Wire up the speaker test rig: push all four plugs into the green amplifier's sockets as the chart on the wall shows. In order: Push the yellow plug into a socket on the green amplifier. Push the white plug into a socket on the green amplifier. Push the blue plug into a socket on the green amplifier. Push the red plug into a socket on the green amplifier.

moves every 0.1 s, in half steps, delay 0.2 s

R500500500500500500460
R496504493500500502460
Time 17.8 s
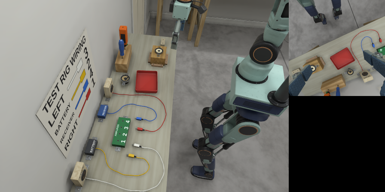C550 R539645449500600499469499405138e621550432

R493512479501500504460
R484526461501498506460
R475538442502498510460
R470546427503498512460
R470548421503496512460
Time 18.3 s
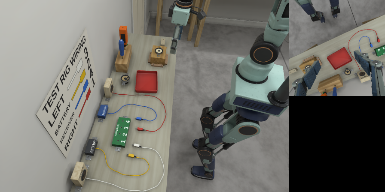C550 R535650441496600500470499405085e620550431

R470550419503496514462
R467550417501498514500
R468550419501498514500
R468552419501496514500
R467552417501496514500
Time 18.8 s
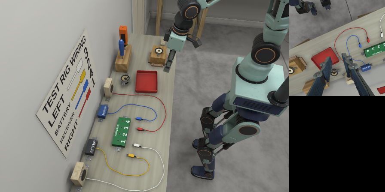C550 R527664419485599504472499404032e612551432

R467550417501498514500
R467550417501498514500
R468550419501498514500
R467552417504496516500
R467552417504496516500
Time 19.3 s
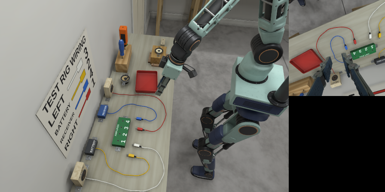C550 R518678397473596506475499403032e596556428

R468552419501498514500
R468552421501498514500
R466552420503498514500e453542433
R466552420504498516500e458546428
R464552422504496516500
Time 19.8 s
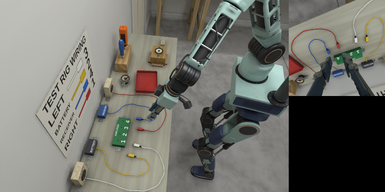C550 R509693375462592508477499403032e581566411

R467548424501496514500
R468546428501498514500
R467542432503498514500
R467538440503498512500
R468536446503498512500
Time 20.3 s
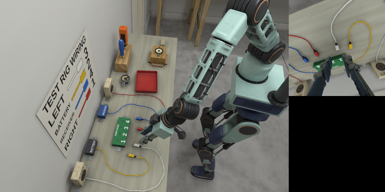C550 R501706354451587510480500402032e573581392

R473528457500498510500
R480518470
R488508486501498504500
hold
R498500500
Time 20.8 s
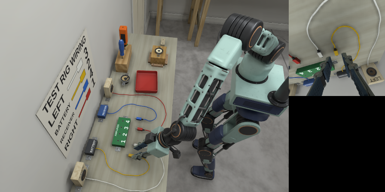C550 R495713343446583511481500402032e570591382

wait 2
R500500500
R498502500
R495512503500502500500
R491522504500504500500
R487530505500504500500
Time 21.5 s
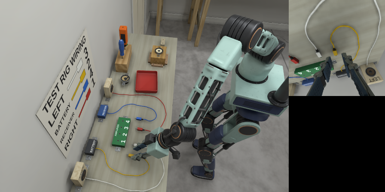C550 R494714344445583511481500402032e570591382

R487534505500504498500
R489528505
R495518503
hold
hold
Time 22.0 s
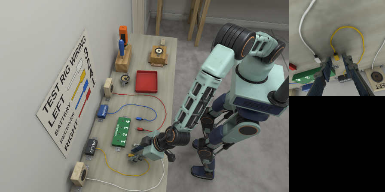C550 R491721345446583513478501402032e567597380

hold
R500500500500500500468
hold
hold
hold
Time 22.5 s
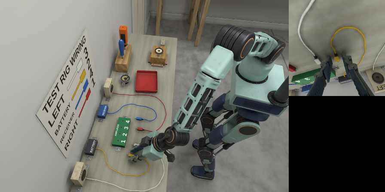C550 R491722345446583512478500402021e567597380

hold
hold
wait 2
R501490498496502499500
R503478497491508498500
R504464501482516494500
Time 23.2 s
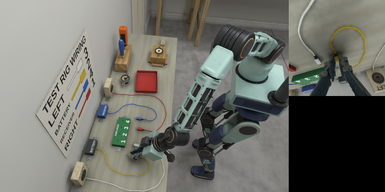C550 R492722345446583512478500402012e567597380

R502458508475522492500
R499464513470526489500
R496474517466530486500
R493480522464532486500
R490480525464532486500
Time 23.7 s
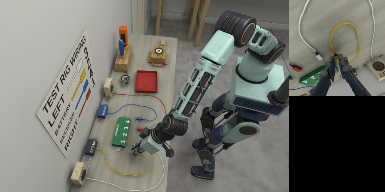C550 R492713346454589503459482410012e566588392

R490482527464532486500
R490484527464532486500e480488577
R492486527463532484500
R490484527461532485500
R491484529462532487500
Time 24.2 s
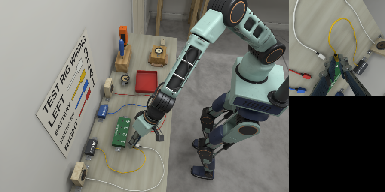C550 R490708353463592485431462438012e561584411

R491484531464534486500
R493486531464532486500
R493490529462532487500
R488494528462532487500
R486498526462532487500
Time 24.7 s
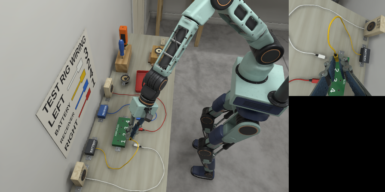C550 R488703361466587464412457478012e559584432

R483506525464532486500
R483508523464532486500
R483510523462532487500
R481510525462534487500
R481510525462534489500
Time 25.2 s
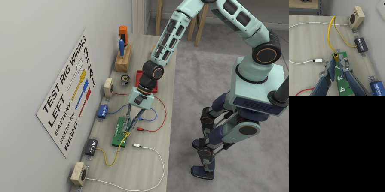C550 R483704368462575446407469521012e556595455

R483512523464532488500
R480516519466530488500
R477520516469526489500
R480520511478520493500
R487514507484514496500
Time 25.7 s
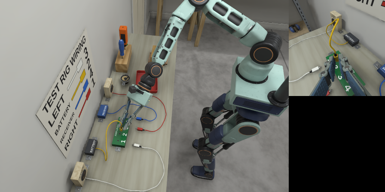C550 R478707374452561436417492555012e555613473

R495508503
hold
hold
hold
hold
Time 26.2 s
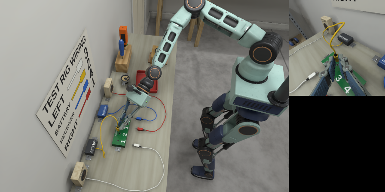C550 R476710375449556435422500562012e556619476

R501504498
R505508495500500498500
R507516494
R505520497500500498500
R503522497
R502522500
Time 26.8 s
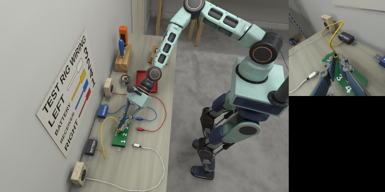C550 R477712374449556435422501562012e555621476

R500522500
R500526500
R500526500
R498528500
hold
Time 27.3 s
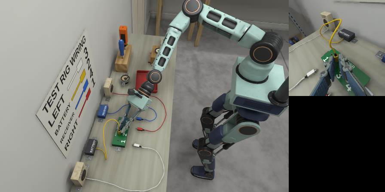C550 R477716374449555434422501562012e554626477

hold
R500510500
R500502500
R500498500
R500496500
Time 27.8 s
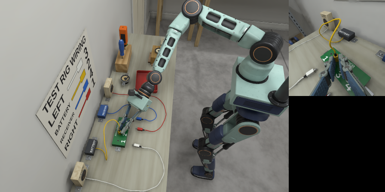C550 R477717374449555434422501562012e554625477

hold
hold
R500496500498500500520
hold
R500500502
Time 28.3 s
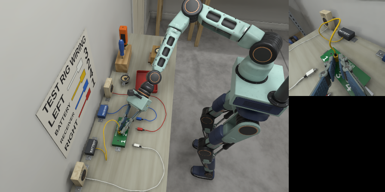C550 R477716374449556435422502562013e554624476

hold
hold
hold
R503496503502500500500
R508490508504498501500
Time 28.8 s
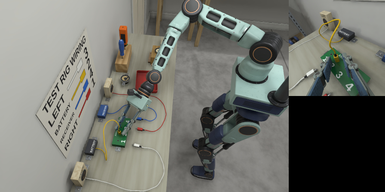C550 R477716374449556434422502562032e554624477

R514478515507494502500
R521466526509490504500
R527462524516486504500
R530464513525478508500
R531470499531472511500
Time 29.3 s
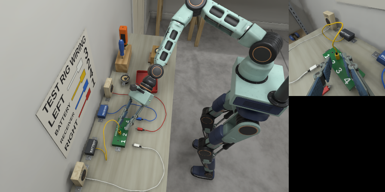C550 R482709379452560436418495556032e558613478

R533476490536468512500
R534478486538466513500
R535480483540466513500
R535480483540466513500
R535480481540466513500e523432418
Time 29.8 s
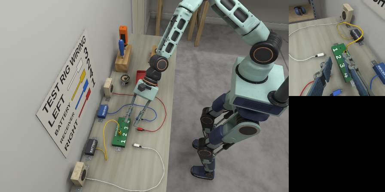C550 R491702377462575446407470524032e562590461

R535482481540464513500e525440418
R533486482540466513500e528448413
R525492477540466513500e525458407
R518502473540466513500e518472405
R511508470538466513500e513484404
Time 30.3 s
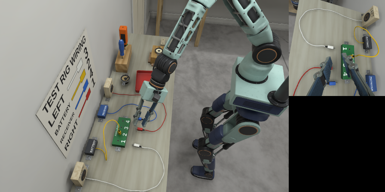C550 R500698372467588465412458479032e568574438

R508512467538466513500
R506512466540466513500
R506516468540466513500
R508516467539466515500
R509516469539468515500
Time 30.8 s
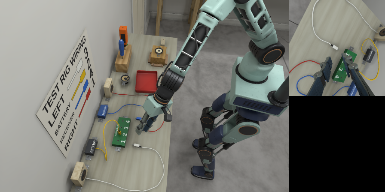C550 R502701363464592487431464437032e571573413

R505518470539466515500
R500526475539466515500
R496534484538468513500e501534436
R492540492536468514500e496540443
R489538499530472511500
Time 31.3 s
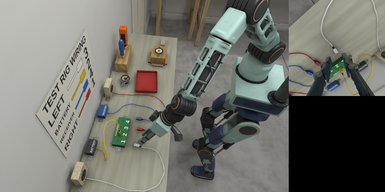C550 R502708356453588507460486410032e573579393

R494530499520480507500
R496516501512490505500
R498506500
hold
R500500500500500500500
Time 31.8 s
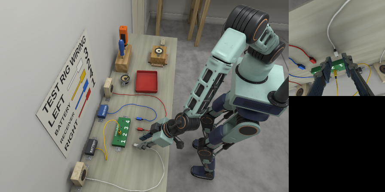C550 R500714356446583514475500403032e573585385

hold
R498506500
R495514503
R489524505
R486530503
R488528503
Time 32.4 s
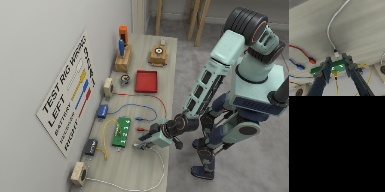C550 R499717357446583514475500403032e572587384

R492520502
R496512501
hold
hold
hold
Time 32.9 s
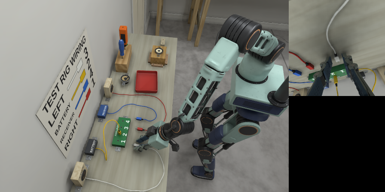C550 R497722357446583514475500403032e570591383

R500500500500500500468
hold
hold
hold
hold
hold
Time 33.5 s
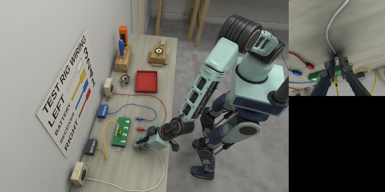C550 R497722357446583514475500403012e570591383

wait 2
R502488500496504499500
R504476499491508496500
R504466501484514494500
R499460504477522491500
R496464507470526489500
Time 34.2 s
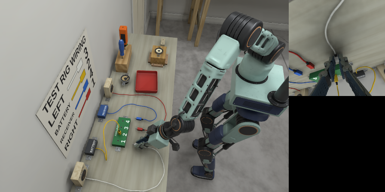C550 R498719357448584512471496404012e570587386

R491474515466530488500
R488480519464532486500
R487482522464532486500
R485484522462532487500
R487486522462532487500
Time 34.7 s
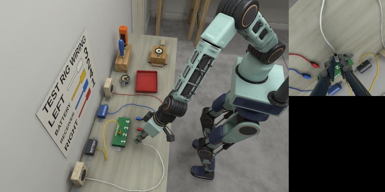C550 R496710360458591498445473421012e567580403

R487484524464532486500
R486484526464532486500
R486486526462532487500
R488488526462532487500
R488486526462532487500
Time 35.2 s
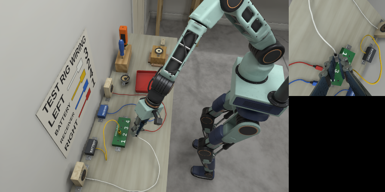C550 R492706367466591478421459454012e563580424

R486488526464532488500
R485494524464532488500
R483500523462532487500
R481504523462532487500
R479506524462532487500
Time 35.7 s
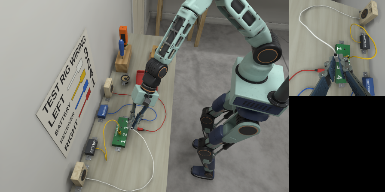C550 R489703373466584458408461496012e560586448

R481508521462532489500
R481510521462532489500
R481512521462534489500
R481514521464532488500
R480518519467530490500
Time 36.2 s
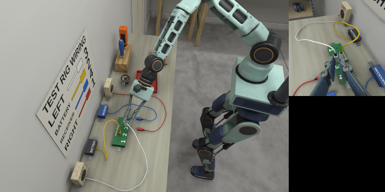C550 R483705379459570442410478537012e559602470

R477520516469528491500
R480516511478520493500
R485512506484512496500
R493508504
hold
